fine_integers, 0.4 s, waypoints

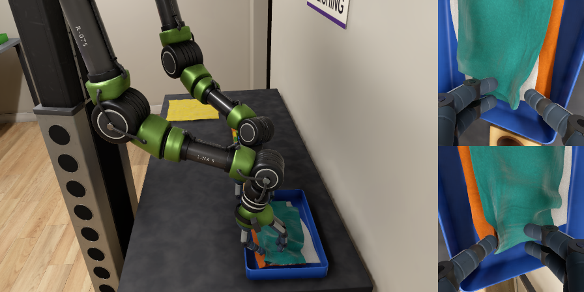R 470 -218 52, 33 8 -94, 91 23 34, 30, tips 0 -24 146, 12 23 146, -12 23 147. L 425 -34 52, 34 9 -94, -91 -22 -35, 30, tips 0 24 146, 12 -23 146, -12 -23 147. Base. Camera 507 -878 737, -20 84 -50, 98 20 -5
47008,-21765,5209,17855,22782,3978,3033,0,-2447,14566,1152,2312,14639,-1152,2280,14657,42511,-3421,5217,-22376,17526,-3076,3037,0,2414,14585,1151,-2336,14641,-1151,-2330,14669,0,0,0

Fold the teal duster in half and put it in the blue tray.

47382,-21731,8019,17580,22405,4676,3047,0,-2512,14555,1151,2287,14630,-1152,2313,14713,42997,-3371,8013,-21928,17186,-3560,3055,0,2405,14589,1151,-2392,14661,-1152,-2432,14720,4,-17,-1
